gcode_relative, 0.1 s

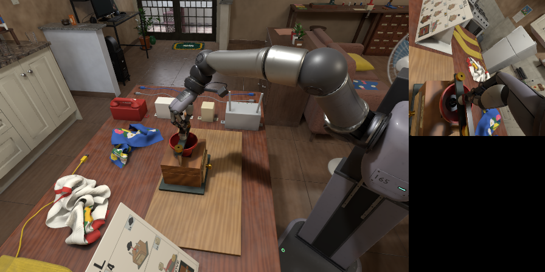R 384 -524 1093, 1 0 -100, 97 -23 1, 0, tips 13 35 104, 20 39 105, 5 40 102, -8 34 50. Base. Camera 713 -104 1501, -54 -54 -65, -70 72 -1

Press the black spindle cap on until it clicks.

G91 G1 X0.5 Y-0.7 Z3.3
